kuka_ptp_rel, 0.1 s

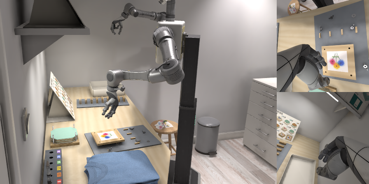R joints 52 95 -31 131 83 -71 46, 550 -365 552, 0 -1 -100, 99 17 0, 22, tips 15 32 134, 26 70 136, 7 70 135, -11 43 71. L joints -31 66 1 131 54 -69 -82, 331 541 168, 37 52 -77, 16 78 60, 34, tips 14 -26 134, 25 -76 136, 7 -75 135, -11 -44 71. Torso joints 905. Base. Camera -171 1937 772, 21 -93 -30, -97 -23 2

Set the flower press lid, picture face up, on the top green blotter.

R: PTP_REL {A1 -0.14, A2 -0.04, A3 -0.08, A4 0.04, A5 -0.18, A6 0.11, A7 0.05}
R: GRIP(21.7)
L: PTP_REL {A1 -2.01, A2 -0.20, A3 -2.36, A4 1.19, A5 -3.96, A6 0.56, A7 -3.34}
L: GRIP(34.0)
SET_torso({t1 1.2})
